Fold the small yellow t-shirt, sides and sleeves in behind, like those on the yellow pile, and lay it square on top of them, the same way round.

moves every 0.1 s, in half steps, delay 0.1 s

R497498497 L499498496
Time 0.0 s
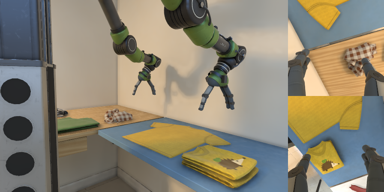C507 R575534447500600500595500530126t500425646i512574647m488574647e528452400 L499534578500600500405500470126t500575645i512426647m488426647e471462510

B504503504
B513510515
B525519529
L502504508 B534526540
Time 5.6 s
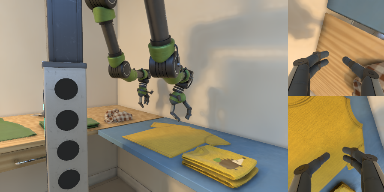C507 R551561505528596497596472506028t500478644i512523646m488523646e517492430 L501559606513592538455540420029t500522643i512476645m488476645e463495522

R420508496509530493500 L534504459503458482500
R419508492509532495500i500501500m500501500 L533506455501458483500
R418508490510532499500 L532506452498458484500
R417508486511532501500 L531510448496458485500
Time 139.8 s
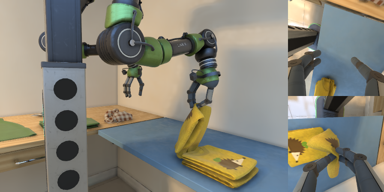C507 R549530428476593527443465574000t500493644i512507647m488511646e482482377 L486527500500600500565501576076t500547646i512455647m488454647e389466482

R525516472502508508500
R525518472502508508500
R525518472502506508500
R525520472503508510500
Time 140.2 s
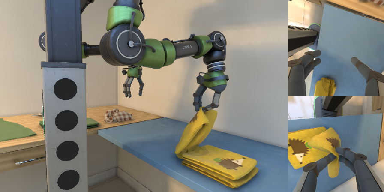C507 R553533424474592529448461576000t500493644i512507647m488511646e483483380 L486527500500600500565501576076t500547646i512455647m488454647e389466482

R525522472503508510500
R525526472503508510500
R525528472503506510500
R526528474503506510500
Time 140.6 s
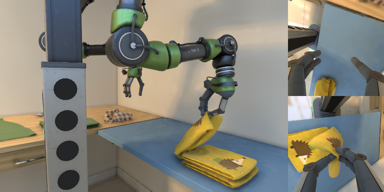C507 R557536420470590532453457577000t500493644i512507647m488511646e486483383 L486527500500600500565501576076t500547646i512455647m488454647e389466482

R524528475503508510500
R522526475503508510500
R522526473503506510500
R522526473503504510500
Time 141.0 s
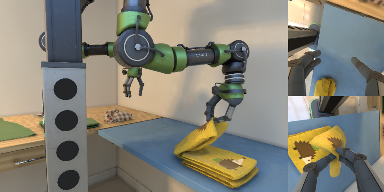C507 R561541416466587535459453578000t500493644i512507647m488511646e490484386 L486527500500600500565501576076t500547646i512455647m488454647e389466482

R522526475502504508500
R521524478502504508500
R519522478502504508500
R515520481502502508500
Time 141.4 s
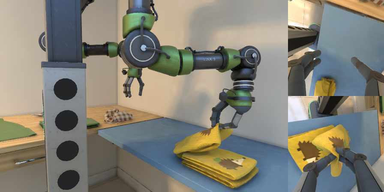C507 R565545412463585537463450578000t500493644i512507647m488511646e495484387 L486527500500600500565501576076t500547646i512455647m488454647e389466482

R514518484502502506500
R513516486502502506500
R509514487
R507510490501500504500
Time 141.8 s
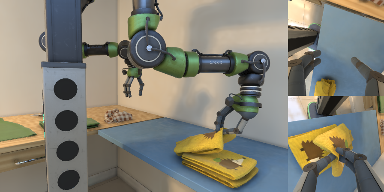C507 R567548409460583539466447578000t500493644i512507647m488511646e499484388 L486527500500600500565501576076t500547646i512455647m488454647e389466482

R506508492
R505504495501500502500
hold
hold
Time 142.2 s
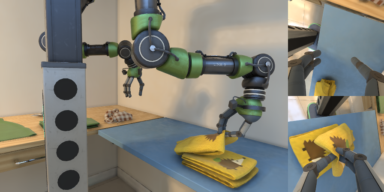C507 R569550408458582539467446578000t500493644i512507647m488511646e501484388 L486527500500600500565501576076t500547646i512455647m488454647e389466482

R499500498
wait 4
R500502500
R501504498
R501504498498498499500
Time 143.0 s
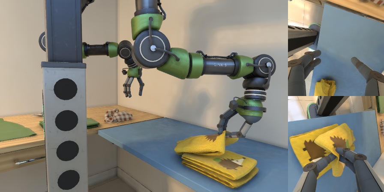C507 R569550407458582539467446578000t500493644i512507647m488511646e502484389 L486527500500600500565501576076t500547646i512455647m488454647e389466482

R501506496
R503508497496496499500
R503510495495496497500
R505512495493496498500
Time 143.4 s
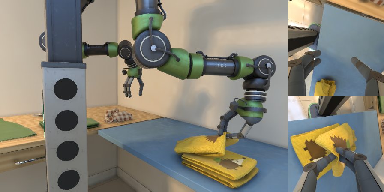C507 R569551407458582538466447578000t500493644i512507647m488511646e502484389 L486527500500600500565501576076t500547646i512455647m488454647e389466482

R505512495493496498500
R505514495493496498500
R505514495493494496500
R504516493491494496500
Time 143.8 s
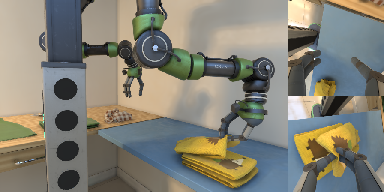C507 R570554406458584534464450579000t500493644i512507647m488511646e503484389 L486527500500600500565501576076t500547646i512455647m488454647e389466482

R504514493491494496500
R505514495491494496500
R505514495493494496500
R505514495493494496500
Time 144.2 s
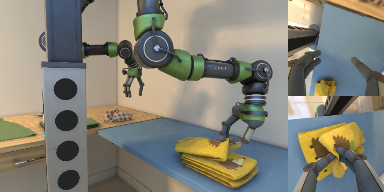C507 R571556405459587528460455580000t500493644i512507647m488511646e504484389 L486527500500600500565501576076t500547646i512455647m488454647e389466482

R504514493494492493500
R504514493495492491500
R505514495495492491500
R503512495495492491500
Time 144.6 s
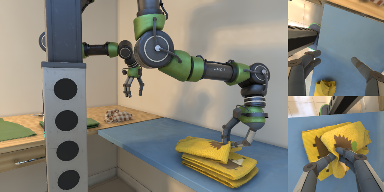C507 R572559404460589523456459580000t500493644i512507647m488511646e503484389 L486527500500600500565501576076t500547646i512455647m488454647e389466482

R503512495497492488500
R503512495497492488500
R505512495497492488500
R505512495497492488500
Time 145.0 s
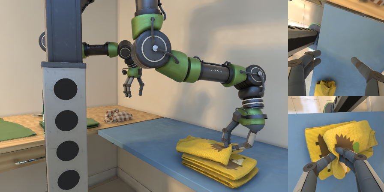C507 R573561403464591520450463578000t500493644i512507647m488511646e501484389 L486527500500600500565501576076t500547646i512455647m488454647e389466482

R502512493495494491500
R502512493497494488500
R502510493497494488500
R505508495499494488500
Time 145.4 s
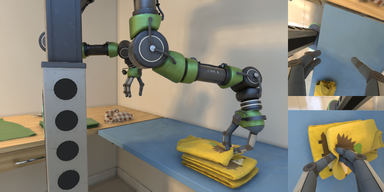C507 R574563402469594517445468577000t500493644i512507647m488511646e500484388 L486527500500600500565501576076t500547646i512455647m488454647e389466482

R505508495499496488500
R502508493501496487500
R502510493501496487500
R502508493501498487500
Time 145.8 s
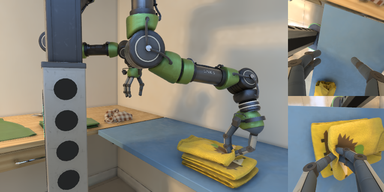C507 R574565401475596515441472575000t500493644i512507647m488511646e497484388 L486527500500600500565501576076t500547646i512455647m488454647e389466482

R502506493501498487500
R503506495501498489500
R503506495502498491500
R503504495502498491500
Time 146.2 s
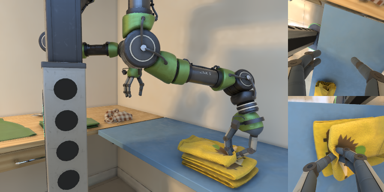C507 R575566400481597515438476574000t500493644i512507647m488511646e494484387 L486527500500600500565501576076t500547646i512455647m488454647e389466482

R503504495500498494500
R501502496500498494500
hold
R499502498
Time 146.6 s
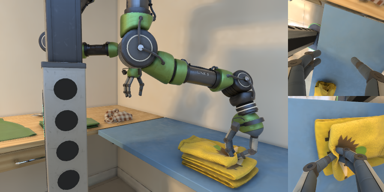C507 R576567400484598516436478574000t500493644i512507647m488511646e492484387 L486527500500600500565501576076t500547646i512455647m488454647e389466482

R499502498499500498500
hold
hold
R500500500
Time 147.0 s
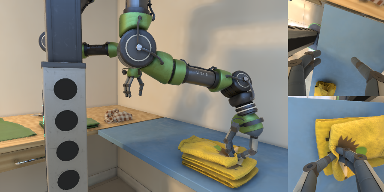C507 R576567400486598516435479573000t500493644i512507647m488511646e492484387 L486527500500600500565501576076t500547646i512455647m488454647e389466482

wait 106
L501502496499500498500t500504500i500495500m500496500
L504504491t500507500i500492500m500493500
L506506486497502497500
L509508481495502495500
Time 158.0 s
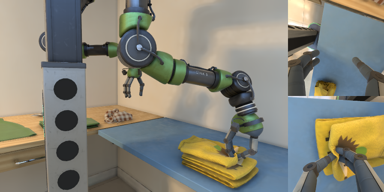C507 R576567400486598516435479573000t500493644i512507647m488511646e492484387 L486528500500600499565500576085t500552646i512449647m488450647e389466483

L511512474494502493500
L514514467492502492500
L516518460491502490500
L519520455489502489500
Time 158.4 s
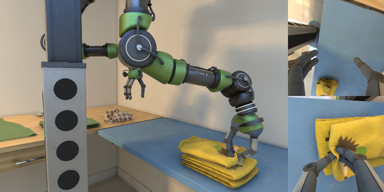C507 R576567400486598516435479573000t500493644i512507647m488511646e492484387 L488530495504600496565501576090t500554646i512447647m488448647e389466486

L521524450486502487500
L524526445486502485500
L526528443484502486500
L525528441483504484500
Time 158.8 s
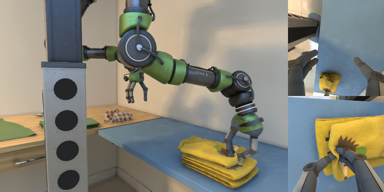C507 R576567400486598516435479573000t500493644i512507647m488511646e492484387 L492533487511599489566501575090t500554646i512447647m488448647e390466493

L525528441483504484500
L525528441483504484500
L525530441485504483500
L525530441485504483500
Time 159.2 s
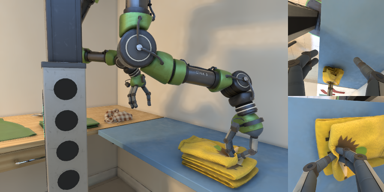C507 R576567400486598516435479573000t500493644i512507647m488511646e492484387 L497538478519596480568502573090t500554646i512447647m488448647e393467501

L524530444483504484500
L524528444484502486500
L522528444484502486500
L522530444483504484500
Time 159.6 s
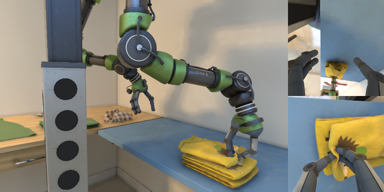C507 R576567400486598516435479573000t500493644i512507647m488511646e492484387 L501543468527592471569503572090t500554646i512447647m488448647e398469506

L522530446485504483500
L522530446485502483500
L520530447486502485500
L520530447486502485500
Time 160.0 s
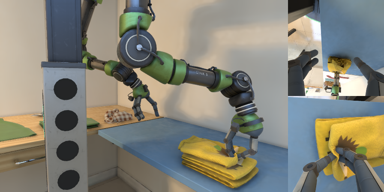C507 R576567400486598516435479573000t500493644i512507647m488511646e492484387 L505548460534586463571502571090t500554646i512447647m488448647e403471510

L520530447485502483500
L521530448485502483500
L521528448485502483500
L519530449486502485500
